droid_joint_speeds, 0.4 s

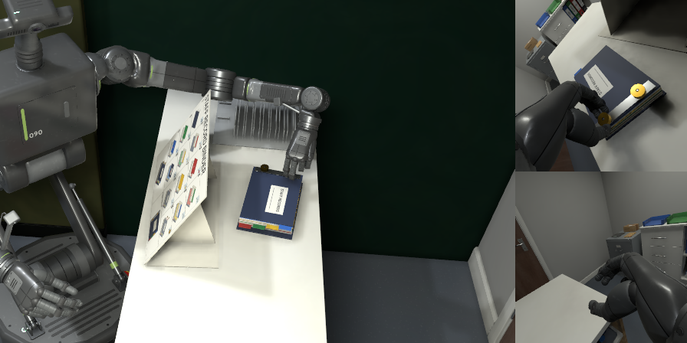R joints 96 67 -99 112 14 -24 133, 589 -206 201, 46 71 -53, 89 -35 29, 35, tips 15 22 124, 24 72 125, 7 72 125, -10 40 66, -21 39 60. L joints 42 62 -7 59 91 -96 -77, 452 556 56, 0 0 -100, -53 85 0, 16, tips 14 -31 124, 24 -63 125, 6 -61 125, -10 -43 56, -22 -42 51. Torso joints 233. Base. Camera 1427 -524 1383, -53 51 -68, 63 77 9

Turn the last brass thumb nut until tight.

[0.00, 0.00, 0.00, 0.00, 0.00, 0.00, 0.00, 0.64, 0.000, 0.000, 0.000, 0.000, 0.000, 0.000, 0.000, 0.000, 0.000, 0.000, 0.000, 0.000, 0.000, 0.000, 0.000, -0.19, 0.05, 0.11, 0.16, 0.02, 0.17, 0.26, 0.98, -0.001, 0.030, 0.011, 0.003, -0.016, 0.004, 0.000, -0.012, 0.005, 0.000, 0.000, 0.000, 0.000, 0.000, 0.000, 0.000, 0.000, 0.000, 0.000]
